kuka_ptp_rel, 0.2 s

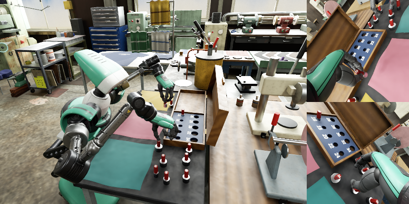R joints 116 70 -50 105 91 -92 13, 568 -301 98, 2 0 -100, 93 36 2, 36, tips 15 21 124, 24 72 125, 7 72 125, -10 40 66, -21 39 59. L joints 140 35 -75 104 94 -81 37, 536 1 114, 0 -2 -100, -80 60 -2, 5, tips 14 -34 124, 24 -52 125, 6 -57 125, -10 -43 56, -22 -42 51. Torso joints 38. Base. Camera 643 -932 606, -16 87 -47, 99 16 -3

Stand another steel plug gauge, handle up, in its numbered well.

R: PTP_REL {A1 -1.30, A2 3.76, A3 1.67, A4 -2.42, A5 2.90, A6 -0.33, A7 -6.20}
R: GRIP(35.8)
L: PTP_REL {A1 -0.21, A2 -5.30, A3 -0.94, A4 -5.62, A5 -2.02, A6 0.69, A7 0.03}
L: GRIP(0.0)
